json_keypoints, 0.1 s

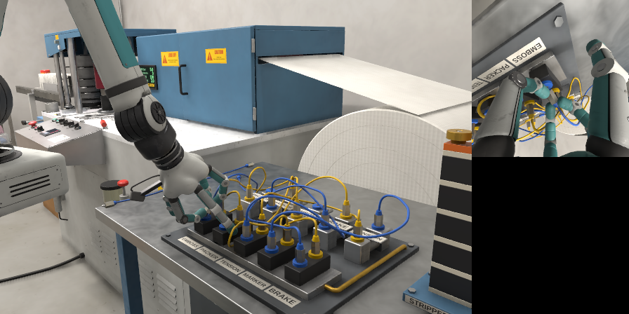R 348 -295 870, 53 -16 -84, 82 -14 55, 21, tips 0 -16 131, 89 -29 145, 11 17 133, -12 16 134, -89 -29 145. Base. Camera -289 -756 1189, 82 50 -26, 51 -86 -3
{"arm": {"points": [284.8, -276.2, 970.0, 331.0, -292.0, 858.4, 364.9, -297.9, 880.9], "thumb": [0.0, -15.6, 131.4], "index": [89.2, -28.7, 144.6], "middle": [11.3, 16.9, 133.2], "ring": [-11.5, 16.0, 133.7], "little": [-88.9, -28.8, 145.1]}, "base": [0.0, 0.0, 0.000]}

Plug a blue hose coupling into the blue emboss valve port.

{"arm": {"points": [281.3, -275.0, 967.7, 333.2, -291.6, 859.9, 355.0, -295.5, 874.3], "thumb": [0.0, -13.2, 129.4], "index": [90.1, -29.2, 144.5], "middle": [3.5, 12.8, 128.1], "ring": [-3.6, 11.4, 128.4], "little": [-88.9, -28.7, 145.2]}}
